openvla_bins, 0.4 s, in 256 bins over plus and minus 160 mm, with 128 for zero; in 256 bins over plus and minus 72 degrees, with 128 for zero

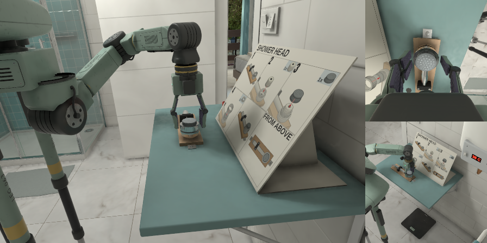R 20 1 689, 6 92 38, -99 11 -9, 68. Camera 327, -6 -92 -38

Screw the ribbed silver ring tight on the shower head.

128 128 128 128 128 128 60
